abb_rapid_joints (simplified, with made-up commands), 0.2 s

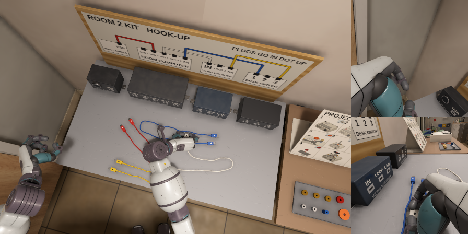R joints 18 7 -15 98 -41 -98 129, 634 -306 5, 55 -20 -81, -34 -94 0, 5, tips 21 39 133, 26 74 137, 9 56 78. L joints 23 46 -24 137 5 -87 115, 601 237 279, 60 -40 -69, -55 -84 0, 14, tips 24 -34 134, 26 -82 136, 9 -55 93. Torso joints 556. Base. Camera 395 -221 1160, 28 -3 -96, -10 -100 0
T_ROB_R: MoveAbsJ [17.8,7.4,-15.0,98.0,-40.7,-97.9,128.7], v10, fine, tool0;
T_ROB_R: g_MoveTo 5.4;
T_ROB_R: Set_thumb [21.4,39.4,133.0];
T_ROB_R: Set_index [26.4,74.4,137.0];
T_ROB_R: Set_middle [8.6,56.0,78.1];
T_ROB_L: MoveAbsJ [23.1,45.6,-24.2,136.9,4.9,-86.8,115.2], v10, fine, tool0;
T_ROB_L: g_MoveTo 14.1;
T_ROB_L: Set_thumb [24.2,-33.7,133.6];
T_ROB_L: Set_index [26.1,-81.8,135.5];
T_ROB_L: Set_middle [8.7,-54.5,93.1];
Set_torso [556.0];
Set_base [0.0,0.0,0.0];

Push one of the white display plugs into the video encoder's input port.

T_ROB_R: g_MoveTo 6.8;
T_ROB_R: Set_thumb [21.3,38.6,133.0];
T_ROB_R: Set_index [26.4,75.4,137.0];
T_ROB_R: Set_middle [8.6,56.0,77.3];
T_ROB_L: g_MoveTo 13.4;
T_ROB_L: Set_thumb [24.1,-33.2,132.7];
T_ROB_L: Set_index [26.1,-81.9,135.5];
T_ROB_L: Set_middle [8.6,-54.7,93.0];
Set_base [0.1,-0.1,0.0];
